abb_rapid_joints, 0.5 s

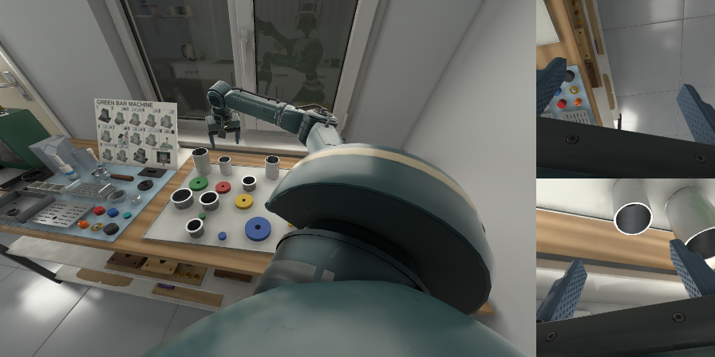R joints 70 67 -60 77 65 -84 46, 536 -537 171, 28 -22 -93, 63 78 1, 83. L joints 121 13 -99 73 -60 97 -121, 479 31 352, 0 0 -100, 0 100 0, 110. Torso joints 320. Base. Head -60 40. Camera 72 -74 517, 38 -66 -64, -87 -50 0
T_ROB_R: MoveAbsJ [70.5,67.4,-60.4,77.3,65.4,-84.5,45.6], vmax, fine, tool0;
T_ROB_R: g_MoveTo 83.2;
T_ROB_L: MoveAbsJ [121.3,12.6,-99.2,72.6,-60.4,97.4,-120.5], vmax, fine, tool0;
T_ROB_L: g_MoveTo 110.0;
Set_torso [319.9];
Set_base [0.0,0.0,0.0];
Set_head [-59.9,40.1];

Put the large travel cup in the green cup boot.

T_ROB_R: MoveAbsJ [74.8,47.8,-61.4,54.7,59.9,-79.5,32.4], vmax, fine, tool0;
T_ROB_L: MoveAbsJ [121.3,12.6,-99.1,72.7,-60.4,97.4,-120.5], vmax, fine, tool0;
Set_base [0.0,0.1,0.0];
